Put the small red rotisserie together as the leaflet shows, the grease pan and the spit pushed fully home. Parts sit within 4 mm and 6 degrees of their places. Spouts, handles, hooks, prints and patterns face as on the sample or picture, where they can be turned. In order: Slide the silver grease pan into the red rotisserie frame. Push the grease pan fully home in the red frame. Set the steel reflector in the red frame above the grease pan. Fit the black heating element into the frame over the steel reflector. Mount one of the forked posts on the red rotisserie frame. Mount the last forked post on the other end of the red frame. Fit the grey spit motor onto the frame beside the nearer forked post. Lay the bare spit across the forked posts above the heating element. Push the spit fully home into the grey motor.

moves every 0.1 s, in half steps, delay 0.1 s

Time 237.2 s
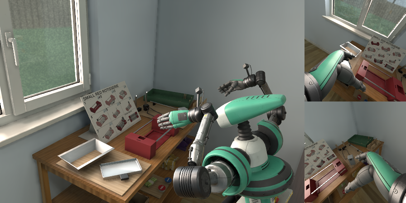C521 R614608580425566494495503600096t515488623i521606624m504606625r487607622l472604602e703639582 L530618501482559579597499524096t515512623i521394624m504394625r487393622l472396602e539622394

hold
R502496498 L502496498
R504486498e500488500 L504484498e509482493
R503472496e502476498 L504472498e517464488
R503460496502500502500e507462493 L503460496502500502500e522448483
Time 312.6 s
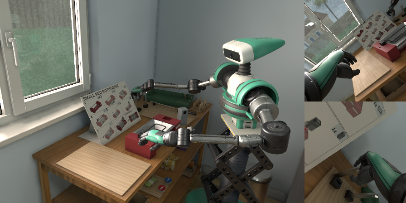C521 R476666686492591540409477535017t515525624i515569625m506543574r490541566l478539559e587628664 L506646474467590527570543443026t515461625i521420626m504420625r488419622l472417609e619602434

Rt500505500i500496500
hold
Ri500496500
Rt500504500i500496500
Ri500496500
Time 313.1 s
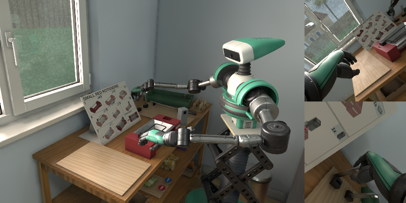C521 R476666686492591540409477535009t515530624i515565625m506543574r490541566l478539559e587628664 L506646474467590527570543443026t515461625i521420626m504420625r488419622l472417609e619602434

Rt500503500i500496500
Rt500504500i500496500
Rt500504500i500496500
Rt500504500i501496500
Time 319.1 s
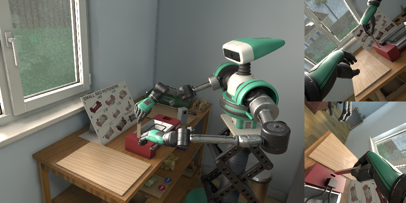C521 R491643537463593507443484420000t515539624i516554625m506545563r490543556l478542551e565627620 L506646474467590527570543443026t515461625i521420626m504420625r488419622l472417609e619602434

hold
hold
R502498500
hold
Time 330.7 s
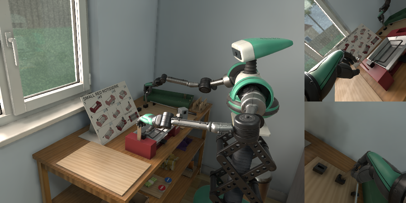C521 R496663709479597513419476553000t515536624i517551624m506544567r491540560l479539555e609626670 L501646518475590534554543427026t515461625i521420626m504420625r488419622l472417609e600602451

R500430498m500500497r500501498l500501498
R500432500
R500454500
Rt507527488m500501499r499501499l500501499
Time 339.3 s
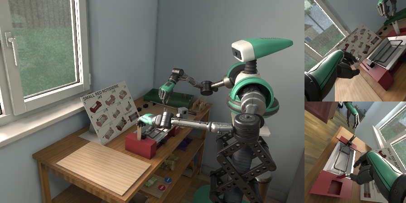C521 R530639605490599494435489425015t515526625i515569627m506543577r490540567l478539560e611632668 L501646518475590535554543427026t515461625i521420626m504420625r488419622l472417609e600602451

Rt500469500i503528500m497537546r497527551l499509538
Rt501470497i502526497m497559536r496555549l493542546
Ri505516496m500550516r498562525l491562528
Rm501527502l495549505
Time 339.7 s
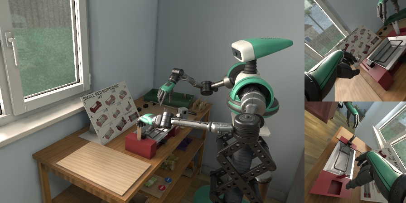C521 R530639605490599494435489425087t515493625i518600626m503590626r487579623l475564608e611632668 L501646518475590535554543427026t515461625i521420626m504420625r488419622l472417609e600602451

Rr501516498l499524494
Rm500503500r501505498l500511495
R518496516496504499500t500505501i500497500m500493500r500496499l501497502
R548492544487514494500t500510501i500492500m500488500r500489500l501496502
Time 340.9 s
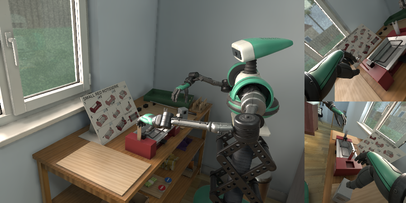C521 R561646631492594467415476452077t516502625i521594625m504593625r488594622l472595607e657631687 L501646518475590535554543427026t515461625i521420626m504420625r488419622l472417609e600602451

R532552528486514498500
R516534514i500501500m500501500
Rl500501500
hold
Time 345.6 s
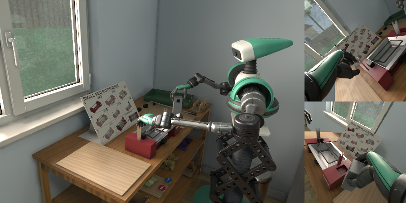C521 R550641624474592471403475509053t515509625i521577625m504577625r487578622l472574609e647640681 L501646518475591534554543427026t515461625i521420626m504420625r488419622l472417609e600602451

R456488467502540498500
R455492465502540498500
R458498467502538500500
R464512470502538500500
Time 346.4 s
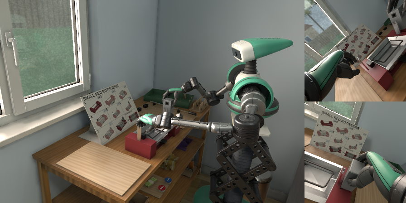C521 R535644613465593487419477554053t515509625i521577625m504577625r487578622l472574609e623648660 L501646518475590535554543427026t515461625i521420626m504420625r488419622l472417609e600602451

hold
R500496502
R500498500
R502508500500498502500
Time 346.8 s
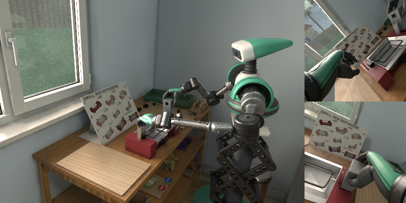C521 R535643613465593487419477554053t515509625i521577625m504577625r487578622l472574609e623648660 L501646518475590534554543427026t515461625i521420626m504420625r488419622l472417609e600602451

R504518500500498504500
R504518501500498504500
R504512501
R502510500
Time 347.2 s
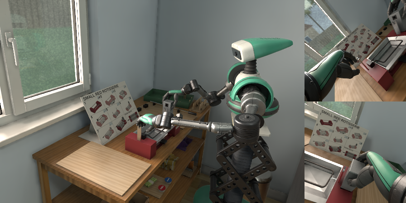C521 R535647614463592487419475553053t515509625i521577625m504577625r487578622l472574609e627650661 L501646518475590535554543427026t515461625i521420626m504420625r488419622l472417609e600602451

R502508498
hold
hold
hold
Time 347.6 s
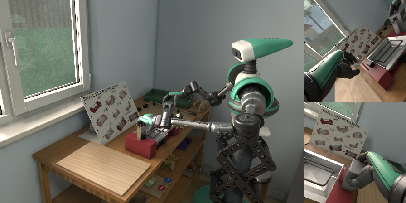C521 R535649613463592487419475553053t515509624i521577625m504577625r487578622l472574609e627650661 L501646518475590535554543427026t515461625i521420626m504420625r488419622l472417609e600602451

hold
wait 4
R502504500
R502514500
R500520500
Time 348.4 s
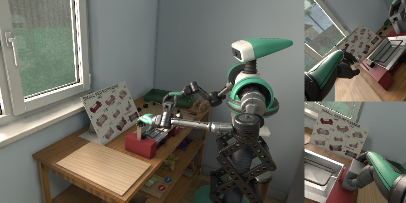C521 R535651613463592487419475553053t515509624i521577625m504577625r487578622l472574609e628650661 L501646518475590535554543427026t515461625i521420626m504420625r488419622l472417609e600602451

R500518500
hold
hold
R502498502
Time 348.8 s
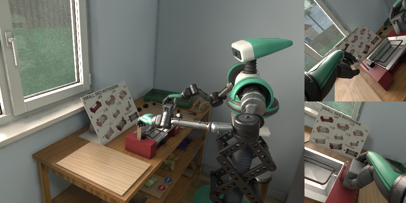C521 R535653613463592487419475553053t515509624i521577625m504577625r487578622l472574609e629651661 L501646518475590535554543427026t515461625i521420626m504420625r488419622l472417609e600602451

hold
R502500500t500514499i500494499m500497499r501498500
Rt500504500i500498500m500499500r500499500
Rt500499500i500501500m500501500r500501500l500501500
Rt500499500i500501500m500501500l500502500
Rt500498500i500502500m500502500r500502500l500503500
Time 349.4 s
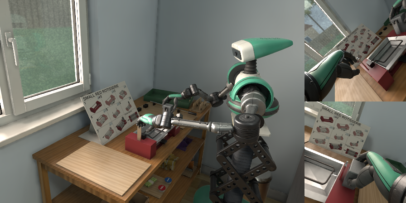C521 R535653613463592487419475553057t515507625i521580626m504580625r487579622l472576609e630651661 L501646518475590535554543427026t515461625i521420626m504420625r488419622l472417609e600602451

Rt500498500i500502500m500502500r500503500l500503500
Rt500495500i500507500m500507500r500507500l500507500
Rt500494500i500510500m500510500r500511500l501512500
Rt500497500r500508500l501511500
hold
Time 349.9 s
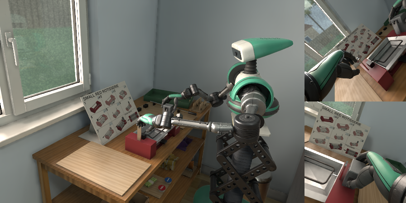C521 R535653613463592487419475553072t515502625i521589626m504589626r487590622l473589609e630651661 L501646518475590535554543427026t515461625i521420626m504420625r488419622l472417609e600602451

R500494500t500501500l500504499
R500474500
R498448500e472486499
R498426500e457480497
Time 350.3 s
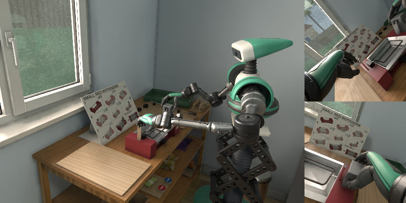C521 R535650613463592487419475553072t515503625i521590626m504590625r487590622l473592608e629651661 L501646518475590535554543427026t515461625i521420626m504420625r488419622l472417609e600602451

R500420500e455478494
R502446500
R500478500
hold
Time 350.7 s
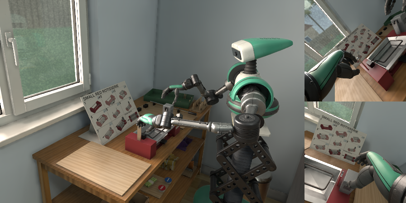C521 R535637613463592487419475553072t515503625i521590626m504590625r487590622l473592608e621647660 L501646518475590535554543427026t515461625i521420626m504420625r488419622l472417609e600602451

hold
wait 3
R500502500
hold
hold
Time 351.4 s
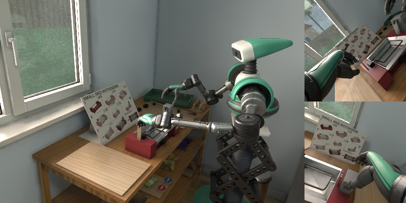C521 R535637613463592487419475553072t515503625i521590626m504590625r487590622l473592608e621647660 L501646518475590535554543427026t515461625i521420626m504420625r488419622l472417609e600602451

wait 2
Rt500497500i501505500m501503500r500493499l500498501
Rt500491500i501507501m501508501r501471490l502481503
Rt500487499i502512499m502513500r502453467l506455491
Rt500489498i502507499m502512499r502461453l507450465
Ri501507498m502508499r501483459l503472453
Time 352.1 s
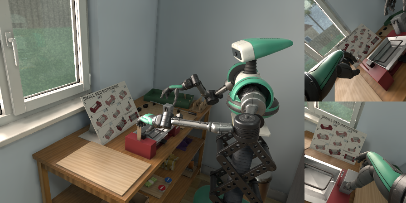C521 R535637613463592487419475553090t515494624i522599626m505598626r488557608l476567610e621647660 L501646518475590535554543427026t515461625i521420626m504420625r488419622l472417609e600602451

Rr501497479
Rl500501487
Rr501500498l501500497
Rr500500498l501500498
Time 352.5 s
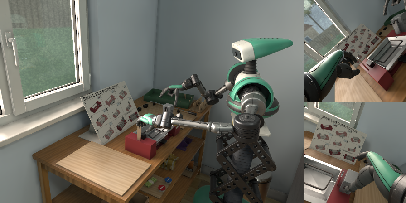C521 R535637613463592487419475553096t515488623i523606624m507606625r490540568l478539563e621647660 L501646518475590535554543427026t515461625i521420626m504420625r488419622l472417609e600602451

hold
Rl500500498
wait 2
Rl500500499
R500500502t500504501i500497501m500499500
R505502524502488498500t500512501i500489501m500493500
R515506553503474494500t500517501i500484501m500488500
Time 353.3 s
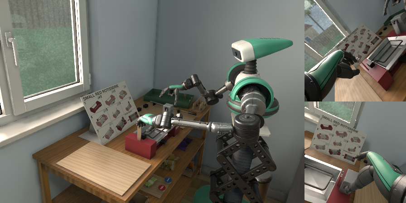C521 R535637614463592487418475552096t515490623i523604625m507605625r490540566l479539560e622647662 L501646518475590535554543427026t515461625i521420626m504420625r488419622l472417609e600602451

R521510574505464493500t500514501i500487500m500488500
R524516580505462493500t500513500i500489500m500488500
R524522578505462493500t500512500i500487500m500488500
R521524574505462493500t500511500i500488500m500488500
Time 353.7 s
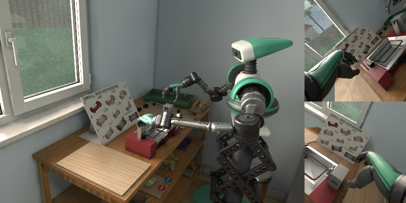C521 R540640629472594482407478529063t515509624i523585625m507589625r490540566l479539560e638642677 L501645518475590535554543427026t515461625i521420626m504420625r488419622l472417609e600602451

R521526574505462495500t500510500i500488500m500488500
R521526574505462495500t500509500i500495500m500488500
R521528574505462495500t500502500i500495500m500493500
R521528574508462497500t500502500i500497500m500495500
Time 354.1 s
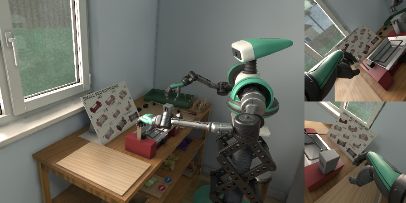C521 R545646644481596481402481500037t515522624i523573625m507574625r490540566l479539560e653632687 L501646518475590535554543427026t515461625i521420626m504420625r488419622l472417609e600602451

R521530572508462497500t500500499i500499500m500499500
R521530572508460497500t501508499i500497500m500496499r500501499l500501499
R521530570508460499500t500502500i500499500m500498500r500501500
R523532570508462499500t500504500i500497500m500497500
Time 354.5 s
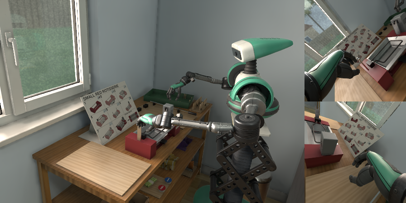C521 R549652660488598482406484472029t516525624i523569625m507570625r490540565l478539559e659625691 L501646518475590535554543427026t515461625i521420626m504420625r488419622l472417609e600602451

R523534570508462499500t499498501i500501500m500500501
R523534568508460499500i500501500l501499501
R520536566510460501500m500501500
R520538566510460501500
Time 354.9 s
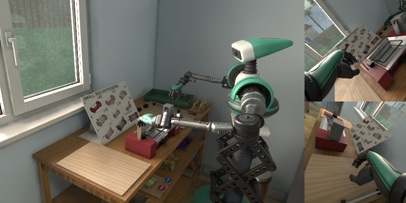C521 R554659673493599484415486449030t515525625i523569625m507569626r490541566l479539559e659625691 L501646518475590535554543427026t515461625i521420626m504420625r488419622l472417609e600602451

R522540566508460501500
R522542564508462503500
R519546556508464503500
R514550547508466503500
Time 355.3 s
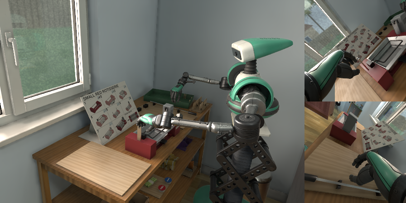C521 R558667687495599489433489426031t515524625i523570625m507569625r490541566l479539560e654627690 L501646518475590535554543427026t515461625i521420626m504420625r488419622l472417609e600602451

R509538527506476501500
R503516512
hold
hold
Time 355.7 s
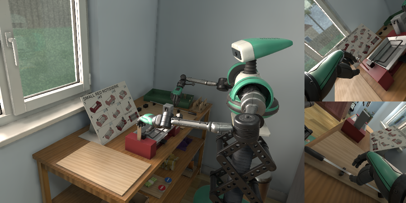C521 R560675694496600492447491416031t515524625i523570625m507570625r490541566l479539560e649629688 L501646518475590534554543427026t515461625i521420626m504420625r488419622l472417609e600602451

R498516498502500500500
R496536499502498502500
R496540499
R498536500
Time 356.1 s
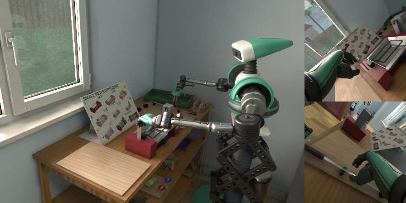C521 R560678694495600493447492415031t515524625i523570625m507570625r490541566l479539560e648630688 L501646518475590535554543427026t515461625i521420626m504420625r488419622l472417609e600602451

R498530500
R500526500
R500514500
hold
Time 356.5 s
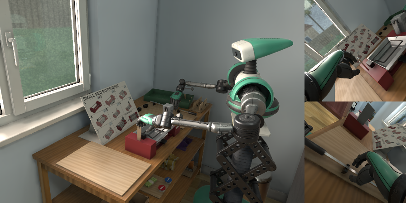C521 R559686694495600493448491415031t515524625i523570625m507570625r490541566l479539560e646633686 L501646518475590535554543427026t515461625i521420626m504420625r488419622l472417609e600602451

R500500500
hold
Rt500504500i500497500m500497500
Rt500507500i500495500m500495500
Rm500495500
Rt500506500i500495500m500495500
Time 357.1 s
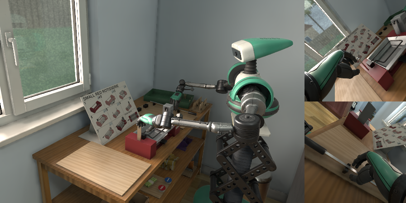C521 R559686694495600493448492415024t515527625i523567625m507567625r490541566l479539560e647633686 L501646518475590535554543427026t515461625i521420626m504420625r488419622l472417609e600602451

Rt500505500i500495500m500495500
Rt500505500i500495500m500495500
Rt500505500i500495500m500495500
Rt500506500i500495500m500495500
